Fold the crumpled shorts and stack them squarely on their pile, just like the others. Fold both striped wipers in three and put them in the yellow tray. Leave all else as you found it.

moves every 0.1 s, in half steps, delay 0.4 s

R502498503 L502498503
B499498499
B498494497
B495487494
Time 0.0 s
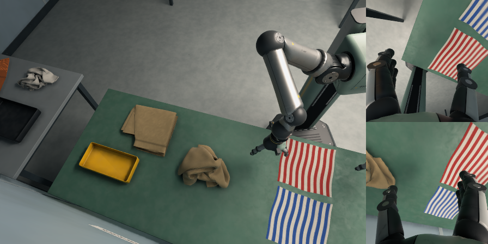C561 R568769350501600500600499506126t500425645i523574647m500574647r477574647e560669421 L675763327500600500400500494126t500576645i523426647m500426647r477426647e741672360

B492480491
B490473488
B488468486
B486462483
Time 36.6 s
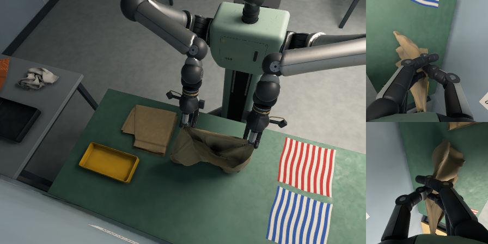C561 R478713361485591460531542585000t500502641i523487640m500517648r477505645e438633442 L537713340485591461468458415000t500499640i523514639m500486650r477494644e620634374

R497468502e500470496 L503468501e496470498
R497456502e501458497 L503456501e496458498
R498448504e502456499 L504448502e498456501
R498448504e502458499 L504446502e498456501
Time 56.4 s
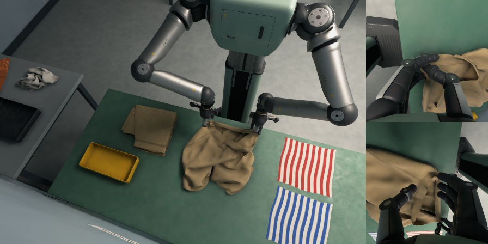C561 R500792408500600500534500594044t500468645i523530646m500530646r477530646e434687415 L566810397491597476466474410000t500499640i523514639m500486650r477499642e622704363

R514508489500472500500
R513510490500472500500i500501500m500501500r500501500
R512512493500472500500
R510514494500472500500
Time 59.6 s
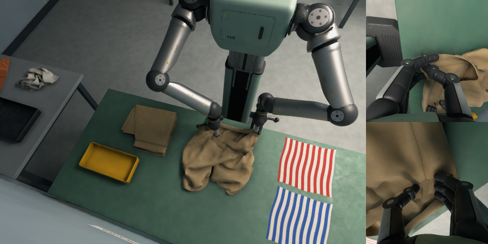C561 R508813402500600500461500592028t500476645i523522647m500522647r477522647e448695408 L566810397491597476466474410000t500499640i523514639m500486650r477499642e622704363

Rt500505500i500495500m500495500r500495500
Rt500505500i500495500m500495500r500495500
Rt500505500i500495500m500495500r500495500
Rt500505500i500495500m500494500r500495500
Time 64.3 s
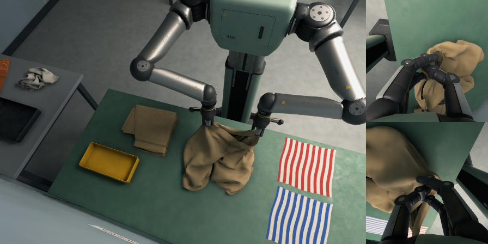C561 R500782400499600496507504600000t500499643i523488640m500513651r477488639e435678412 L560780381495599487465486407000t500499640i523514639m500486650r477499642e621682353

R478462487498516501500e487468513 L496466479e502460496
R483472492498512501500 L497474483502500499500e501466497
R491484496e498490501 L498486492e500480500
Le499494498
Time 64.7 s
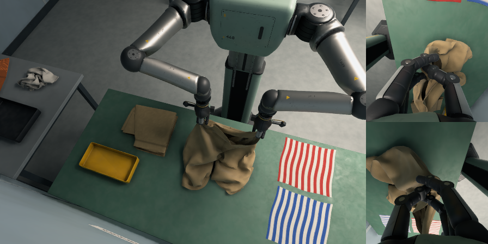C561 R493769396498600493526508596000t500499642i523488640m500514651r477488639e430666414 L559768373497599490465490407000t500499640i523514639m500486650r477499642e621668351

hold
hold
hold
hold
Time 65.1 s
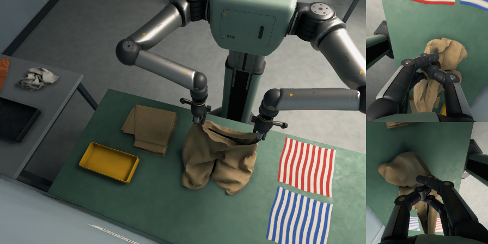C561 R489763394496600492534509593000t500499642i523488640m500514651r477488639e428660416 L558762369497600492465491407000t500499640i523514639m500486650r477499642e621661351

hold
hold
hold
hold
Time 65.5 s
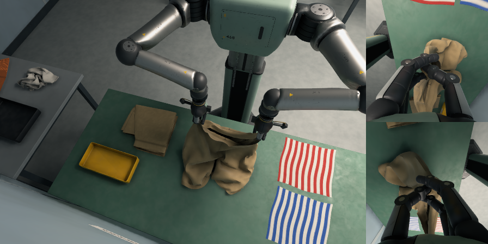C561 R489763393496600492534509594000t500499642i523488640m500514651r477488639e428660416 L558763369497600492465491407000t500499640i523514639m500486650r477499642e621661351

hold
hold
hold
hold
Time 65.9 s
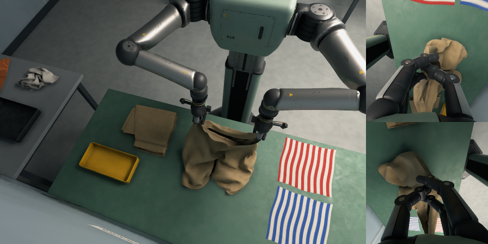C561 R489763394496600492534509594000t500499642i523488640m500514651r477488639e428660416 L558763369497600492465491407000t500499640i523514639m500486650r477499642e621661351

hold
R495480496497500499500 L499480494498500501500
R488458488496500500500e497456507 L498458485497500502500
R485440483497500502500e498432508 L497438476495500503500e513450506
R483426480495500503500e495432515 L497426472495498503500e511428510
R481416476492500502500e491436524 L498418471494498501500e513428513
R479408473492500502500e497416530 L495408468492500502500e513422518
R480406475493500504500e501418532 L493406469492500502500e515420521
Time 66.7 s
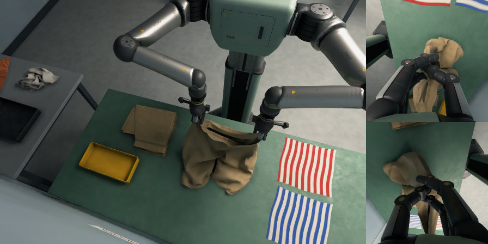C561 R487757391496599490534511593000t500499642i523488640m500514651r477488639e427656417 L557757366496599490465490407000t500499640i523514639m500486650r477499642e623658351

R482406478493500504500e501430532 L496404470492500502500e517426527
R485404479492500502500e507422538 L498404473492500502500e515424533
R486404478492500502500e508424540 L497404476492500502500e516430535
R488404480490500503500e513428541 L496404479490500503500e516434537
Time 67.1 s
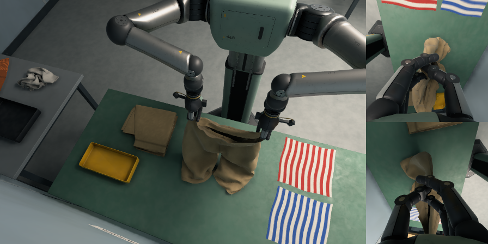C561 R483739385494599485534516593000t500499642i523488640m500514651r477488639e426640422 L557739359494599485466484407000t500499640i523514639m500486650r477499642e626642354

R489404481490502503500e515430544 L496404479490500503500e516436542
R491402485491500505500e514442543 L496404479490500503500e515446540
R491402485491500505500e512454542 L497402480490500503500e514448543
R491404485490500503500m500471487e519446547 L497402483490500503500e512446547
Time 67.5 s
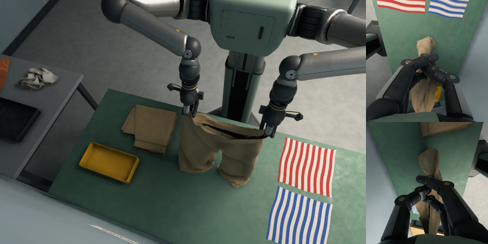C561 R479718380492597479533523592000t500500642i523488640m500514651r477488639e427623431 L556718353492597479466478409000t500499640i523514639m500486650r477499642e630626361

R492404486490500503500e522446548 L497402483490500503500e509454541
R494410490492500502500e517460536 L497412488490500503500e507468531
R495422491492500502500e511474526 L499424491492498502500e504476526
R496440493 L499440491494500501500e501474528
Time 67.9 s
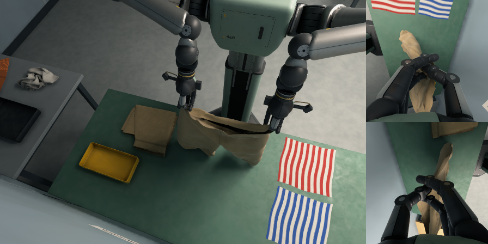C561 R477698376489595472533530590000t500500642i523488640m500514651r477488639e430610440 L555697348489595472467470411000t500499640i523514639m500486650r477498642e634613371

R498458497497500502500 L499456494496500500500e499472529
R500476500 L500476500e499482517
Le499492505
R501498502498500501500
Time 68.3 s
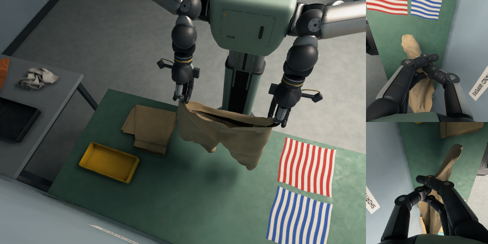C561 R476679373487593466532536588000t500500642i523488640m500514651r477488639e433601450 L554679345487593466468464412000t500499640i523514639m500486650r477498642e636605379

hold
L501498502
R500498504
hold
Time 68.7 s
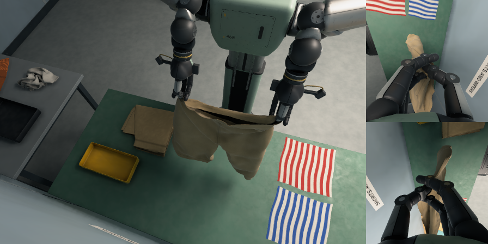C561 R475675372487593465532537587000t500500642i523488640m500514651r477488639e434599452 L554675344487593465468463413000t500499640i523514639m500486650r477498642e636601383

hold
R501498506
hold
R500498504
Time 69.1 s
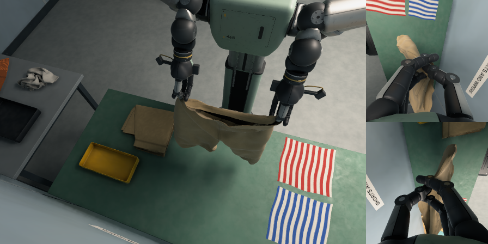C561 R475675372487593465532538587000t500500642i523488640m500514651r477488639e434599452 L554675344487593465468463413000t500499640i523514639m500486650r477498642e636601383

hold
hold
hold
hold
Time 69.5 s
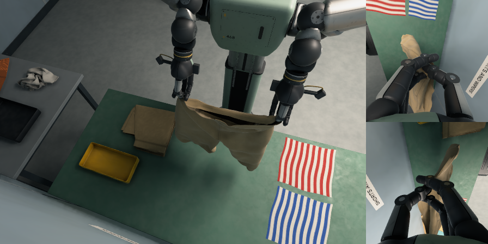C561 R476675373487593465532538587000t500500642i523488640m500514651r477488639e434599452 L554675344487593465468463413000t500499640i523514639m500486650r477498642e636601383

hold
hold
hold
hold
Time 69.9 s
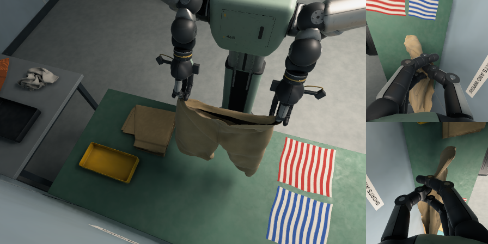C561 R475675373487593465532538587000t500500642i523488640m500514651r477488639e434599452 L554675344487593465468463413000t500499640i523514639m500486650r477498642e636601383

hold
hold
hold
hold
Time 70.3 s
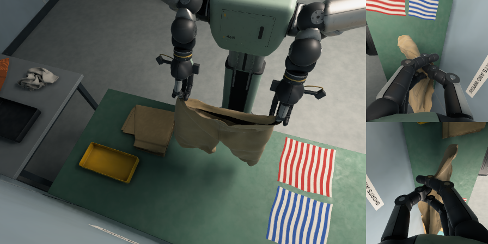C561 R475675373487593465532538587000t500500642i523488640m500514651r477488639e434599452 L554675344487593465468463413000t500499640i523514639m500486650r477498642e636601383

hold
hold
hold
hold
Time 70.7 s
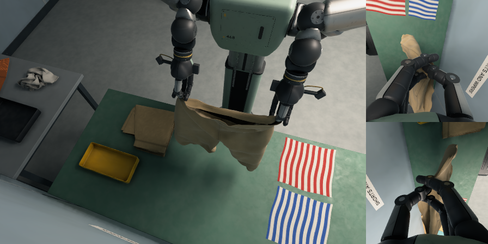C561 R475675373487593465532538587000t500500642i523488640m500514651r477488639e434599452 L554675344487593465468463413000t500499640i523514639m500486650r477498642e636601383

hold
hold
hold
hold
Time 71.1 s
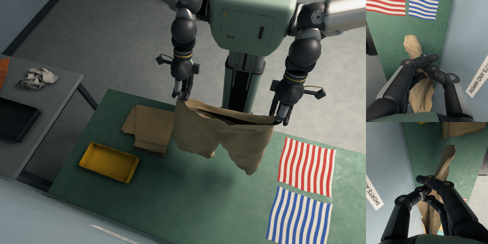C561 R475675373487593465532538587000t500500642i523488640m500514651r477488639e434599452 L554675344487593465468463413000t500499640i523514639m500486650r477498642e636601383

hold
hold
hold
hold
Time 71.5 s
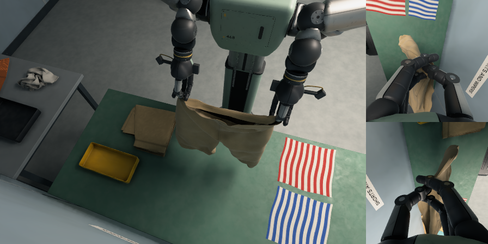C561 R475675373487593465532538587000t500500642i523488640m500514651r477488639e434599452 L554675344487593465468463413000t500499640i523514639m500486650r477498642e636601383

hold
hold
hold
hold
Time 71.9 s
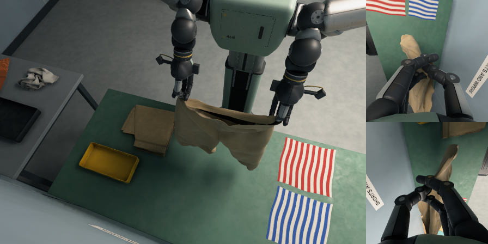C561 R475675373487593465532538587000t500500642i523488640m500514651r477488639e434599452 L554675344487593465468463413000t500499640i523514639m500486650r477498642e636601383

hold
hold
hold
hold
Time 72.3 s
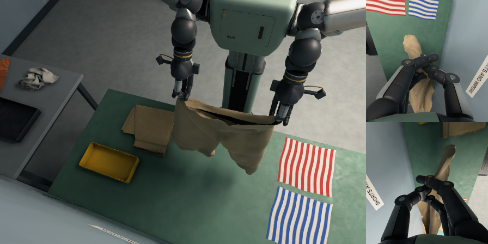C561 R475675373487593465532538587000t500500642i523488640m500514651r477488639e434599452 L554675344487593465468463413000t500499640i523514639m500486650r477498642e636601383

hold
hold
hold
hold
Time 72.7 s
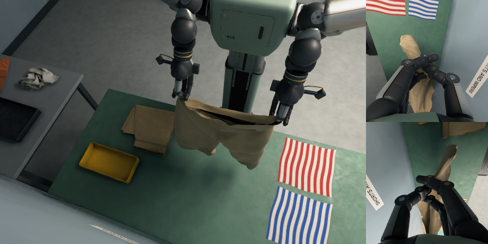C561 R475675373487593465532538587000t500500642i523488640m500514651r477488639e434599452 L554675344487593465468463413000t500499640i523514639m500486650r477498642e636601383

hold
hold
hold
hold
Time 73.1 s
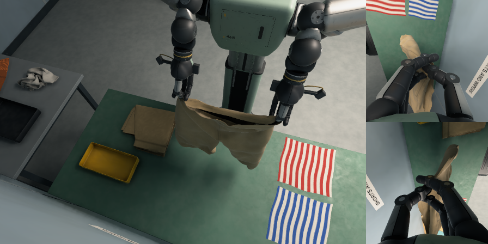C561 R475675373487593465532538587000t500500642i523488640m500514651r477488639e434599452 L554675344487593465468463413000t500499640i523514639m500486650r477498642e636601383

hold
hold
hold
hold
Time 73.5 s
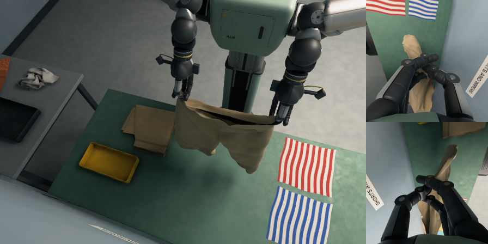C561 R475675373487593465532538587000t500500642i523488640m500514651r477488639e434599452 L554675344487593465468463413000t500499640i523514639m500486650r477498642e636601383

hold
hold
hold
hold
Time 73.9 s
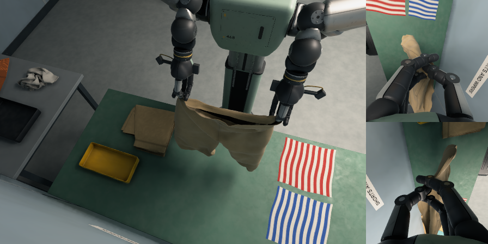C561 R475675373487593465532538587000t500500642i523488640m500514651r477488639e434599452 L554675344487593465468463413000t500499640i523514639m500486650r477498642e636601383

hold
hold
hold
hold
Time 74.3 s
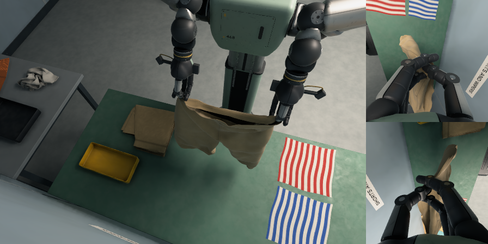C561 R475675373487593465532538587000t500500642i523488640m500514651r477488639e434599452 L554675344487593465468463413000t500499640i523514639m500486650r477498642e636601383

hold
hold
hold
hold
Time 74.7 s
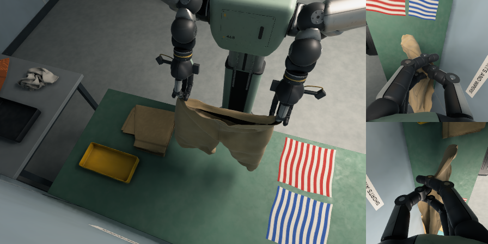C561 R475675373487593465532538587000t500500642i523488640m500514651r477488639e434599452 L554675344487593465468463413000t500499640i523514639m500486650r477498642e636601383

hold
hold
hold
hold
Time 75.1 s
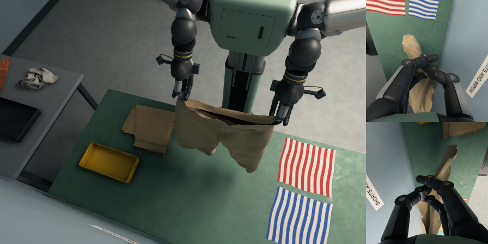C561 R475675373487593465532538587000t500500642i523488640m500514651r477488639e434599452 L554675344487593465468463413000t500499640i523514639m500486650r477498642e636601383

hold
hold
hold
hold
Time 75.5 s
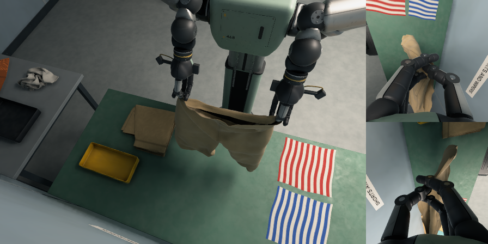C561 R475675373487593465532538587000t500500642i523488640m500514651r477488639e434599452 L554675344487593465468463413000t500499640i523514639m500486650r477498642e636601383

hold
hold
hold
hold
